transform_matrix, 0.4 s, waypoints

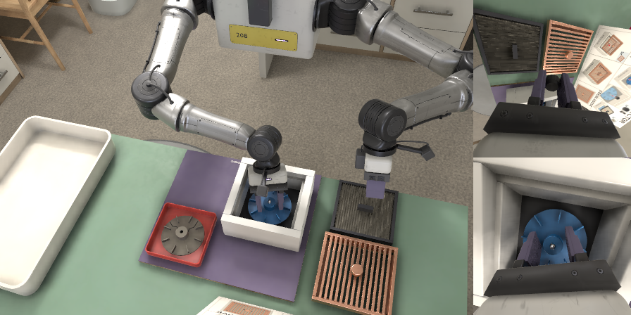R 555 136 56, 46 17 -87, 34 -94 0, 44. L 531 380 187, 39 12 -91, 92 0 39, 23. Base. Camera 1107 296 1062, -54 -23 -81, -29 95 -8
right matrix: 0.818 0.344 0.460 0.555 0.298 -0.939 0.171 0.136 0.491 -0.003 -0.871 0.056; gripper: 0.044
left matrix: -0.043 0.920 0.391 0.531 0.993 -0.004 0.118 0.380 0.110 0.393 -0.913 0.187; gripper: 0.023
base: 0.000 0.000 0.000

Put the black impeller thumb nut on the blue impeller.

right matrix: 0.819 0.344 0.460 0.555 0.299 -0.939 0.170 0.135 0.490 -0.002 -0.872 0.088
left matrix: -0.042 0.921 0.388 0.532 0.993 -0.003 0.116 0.376 0.108 0.390 -0.914 0.187; gripper: 0.000
